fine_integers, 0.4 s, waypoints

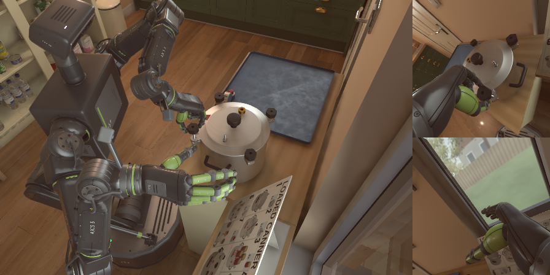R 477 -342 412, 69 68 -25, 72 -66 20, 96, tips 15 -12 123, 21 106 124, 4 106 125, -13 107 122, -28 104 102. L 393 -82 222, 0 0 -100, -87 -50 0, 18, tips 15 -23 124, 16 -68 125, 7 -45 63, -10 -43 56, -22 -42 51. Base. Camera 525 -684 898, -10 64 -77, 99 10 -4
47691,-34160,41151,-19750,-10589,-16726,9600,1496,-1205,12306,2111,10568,12423,395,10636,12531,-1254,10672,12161,-2815,10438,10221,39271,-8196,22213,27167,-15773,-78,1842,1511,-2333,12413,1554,-6836,12527,674,-4516,6305,-1018,-4273,5607,-2196,-4193,5121,0,0,0

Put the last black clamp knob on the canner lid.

47647,-34158,41161,-19743,-10594,-16727,9600,1492,-1200,12307,2112,10562,12425,393,10631,12533,-1256,10666,12164,-2816,10434,10224,39255,-8273,21844,27128,-15812,-64,422,1609,-3035,12313,1555,-6133,12427,677,-4477,6333,-1029,-4296,5576,-2149,-4163,5146,6,-10,6
